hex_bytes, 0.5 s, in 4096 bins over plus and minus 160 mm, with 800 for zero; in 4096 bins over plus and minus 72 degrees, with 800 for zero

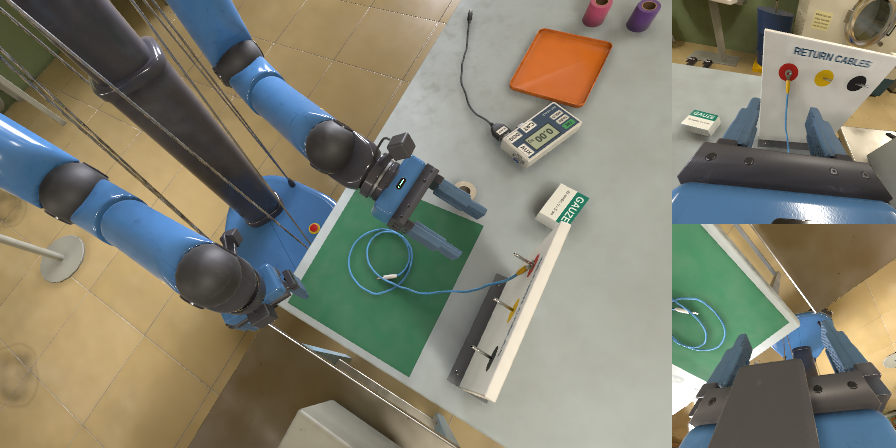R -240 608 109, 0 100 0, -87 0 -50, 94. L 73 501 185, 79 28 -55, -57 0 -82, 60. Camera 730, -20 90 38, 98 21 0

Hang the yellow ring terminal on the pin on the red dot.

8008008008008008000007E47EE7868008008005B8
